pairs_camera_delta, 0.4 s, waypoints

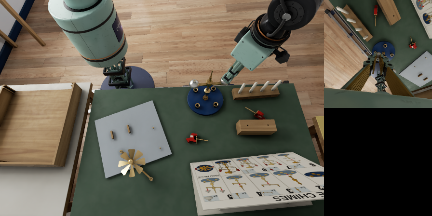R 257 -121 692, -5 29 96, -69 68 -24, 12. Camera 1602, -10 -41 -91

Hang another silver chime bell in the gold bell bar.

position x=+1 y=+5 z=+10 rotation rx=-0.1 ry=+0.1 rz=+0.0 grip=-12
